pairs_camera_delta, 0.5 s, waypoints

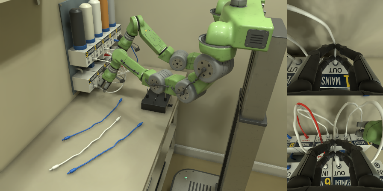R -159 -230 1575, -49 65 59, -31 50 -81, 0, tips 19 -8 148, 18 8 148, -18 8 148, -18 -7 147. L -243 -45 1552, -47 66 59, -30 51 -81, 0, tips 19 7 147, 18 -7 148, -18 -7 148, -18 9 148. Base. Camera 1691, 1 -84 -54

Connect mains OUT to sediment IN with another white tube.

R: position x=-2 y=+1 z=+1 rotation rx=+0.0 ry=+0.1 rz=-0.1 thumb thumb_x=+0 thumb_y=+41 thumb_z=-33 index index_x=+0 index_y=-54 index_z=-51 middle middle_x=+0 middle_y=-53 middle_z=-50 ring ring_x=+0 ring_y=+52 ring_z=-49 | L: position x=-14 y=-6 z=-2 rotation rx=+0.3 ry=-0.5 rz=+0.8 thumb thumb_x=+0 thumb_y=-40 thumb_z=-32 index index_x=+0 index_y=+54 index_z=-53 middle middle_x=+0 middle_y=+53 middle_z=-52 ring ring_x=+0 ring_y=-54 ring_z=-52
